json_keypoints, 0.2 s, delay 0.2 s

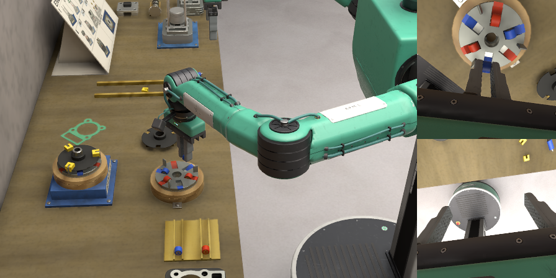R 533 -226 299, 0 0 -100, 0 -100 0, 110. L 627 84 94, 0 0 -100, 59 -80 0, 13. Camera 656 1341 1082, -6 -80 -60, -100 8 -1
{"right": {"points": [533.5, -225.7, 418.7, 533.3, -160.5, 298.8, 533.3, -290.5, 298.6]}, "left": {"points": [626.8, 83.9, 213.9, 636.7, 70.7, 93.9, 617.3, 97.1, 93.9]}}

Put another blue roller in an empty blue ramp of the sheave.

{"right": {"points": [533.1, -224.7, 418.8, 533.1, -159.6, 298.8, 533.0, -289.6, 298.7]}, "left": {"points": [628.4, 77.6, 193.8, 637.4, 66.1, 73.8, 619.8, 89.1, 73.8]}}
